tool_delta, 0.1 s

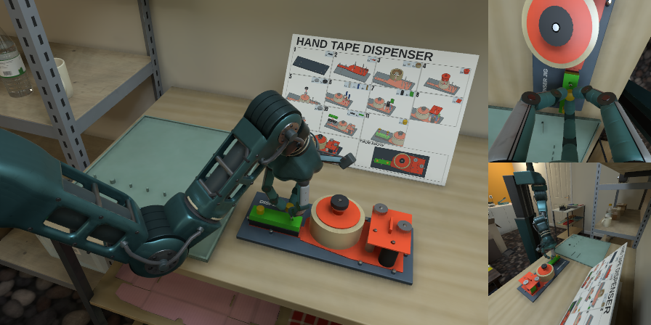R 83 530 521, 0 100 0, -64 0 -77, 10, tips 0 -13 152, 12 7 152, -11 7 152. Base. Camera 614, -1 63 78, 100 1 0

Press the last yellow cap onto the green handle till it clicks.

R507499503500501501490t500513493i483490489m517491489 B500500500
